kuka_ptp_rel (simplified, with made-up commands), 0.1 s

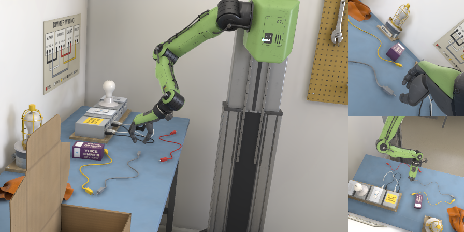R joints -39 45 112 -92 114, 169 -477 57, -16 -9 -98, -4 -99 9, 22, tips 15 28 124, 23 66 126, 6 65 125, -10 40 66. Torso joints 833. Base. Camera 1876 -330 701, -95 -1 -30, -4 100 9

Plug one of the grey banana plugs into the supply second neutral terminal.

PTP_REL {A1 1.46, A2 -0.77, A3 -1.19, A4 0.33, A5 -0.78}
GRIP(22.2)
